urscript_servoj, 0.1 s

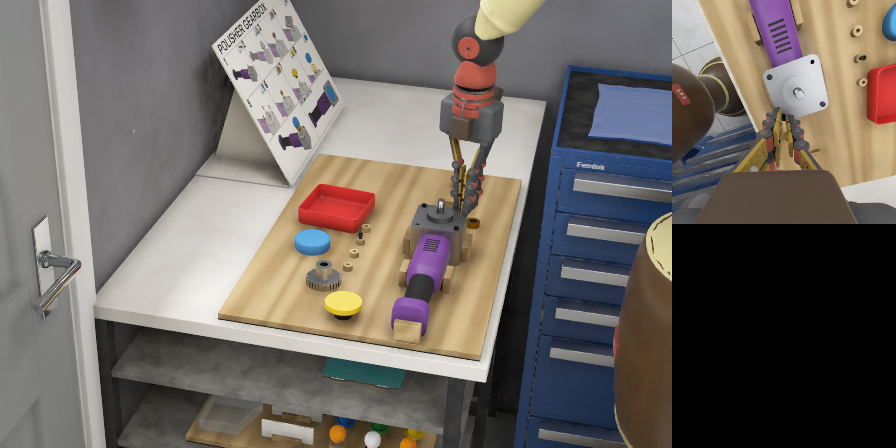R joints 16 2 35 107 0 36 -86, 468 -124 95, -1 0 -100, 94 -33 -1, 6. Torso joints 258. Base. Camera 385 1549 943, 15 -87 -48, -98 -19 2
servoj([0.2747, 0.0429, 0.6047, 1.8709, -0.0030, 0.6254, -1.5057])
rq_move(243)
set_torso([0.258])
set_base([0.000, 0.000, 0.0000])

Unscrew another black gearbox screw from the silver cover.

servoj([0.2755, 0.0442, 0.6047, 1.8673, 0.0055, 0.6209, -2.0371])
rq_move(255)
